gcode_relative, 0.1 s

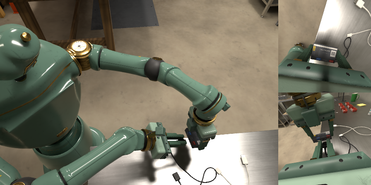R 639 226 113, 59 70 -40, 79 -61 8, 15. L 673 284 91, 9 -3 -100, 78 -62 9, 74. Camera 705 -74 765, -38 45 -80, 77 64 -1

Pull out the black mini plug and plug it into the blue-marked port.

T1 G91 G1 X-2.6 Y4.8 Z-1.0 A0.0 B0.0 C0.0 S0.1
T2 G91 G1 X0.0 Y0.0 Z0.0 A0.0 B0.0 C0.0 S64.2
